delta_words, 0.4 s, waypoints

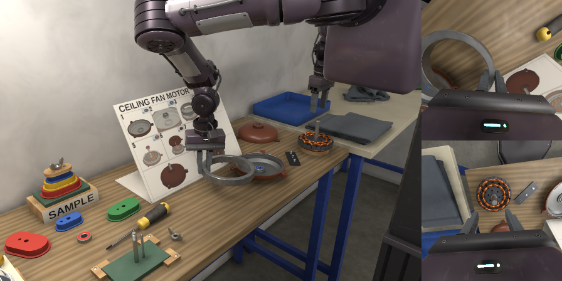R 403 410 1227, -1 100 0, -70 0 -71, 61. L -16 497 905, -2 100 0, -99 -2 -16, 13. Base. Camera 577, 0 41 91, 100 -1 0

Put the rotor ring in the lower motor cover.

R right 1 down 1 away 2 tipaway 0 L right 96 up 22 away 99 tipright 2 close 13 B500500500
